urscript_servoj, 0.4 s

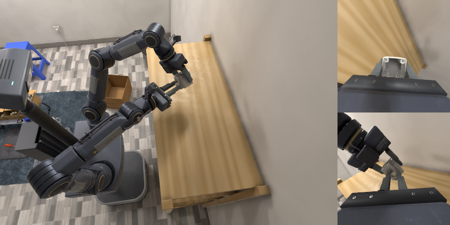R joints 104 -13 141 92 -22 10 -162, 507 74 1436, 81 57 -16, 57 -82 -6, 18. L joints -15 24 20 43 -23 86 67, 556 111 1428, 51 -31 -80, 54 -61 58, 51. Torso joints 585. Camera 421 -388 2034, 6 49 -87, 99 -13 0
servoj([1.8154, -0.2278, 2.4625, 1.6009, -0.3855, 0.1691, -2.8320]) # right
rq_move(213) # right
servoj([-0.2704, 0.4227, 0.3533, 0.7450, -0.4022, 1.5083, 1.1703]) # left
rq_move(136) # left
set_torso([0.585])

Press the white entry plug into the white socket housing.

servoj([1.7799, -0.2381, 2.4132, 1.6006, -0.3095, 0.1621, -2.6969]) # right
rq_move(226) # right
servoj([-0.2701, 0.4225, 0.3533, 0.7444, -0.4019, 1.5089, 1.1693]) # left
rq_move(159) # left
